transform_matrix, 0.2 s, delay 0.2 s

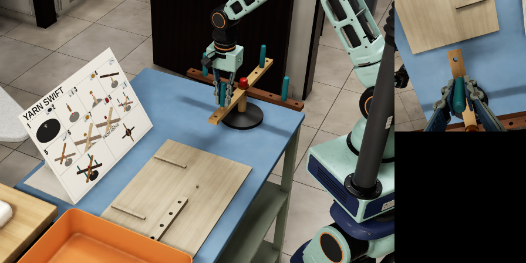R 477 203 164, -1 0 -100, 81 58 -1, 16. Base. Camera -788 954 1191, 70 -36 -62, -46 -89 1
matrix: -0.581 0.814 -0.007 0.477 0.814 0.581 -0.003 0.203 0.002 -0.007 -1.000 0.164; gripper: 0.016
base: 0.000 0.000 0.000

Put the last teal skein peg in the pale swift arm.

matrix: -0.581 0.814 -0.005 0.477 0.814 0.581 -0.002 0.203 0.002 -0.005 -1.000 0.150; gripper: 0.000
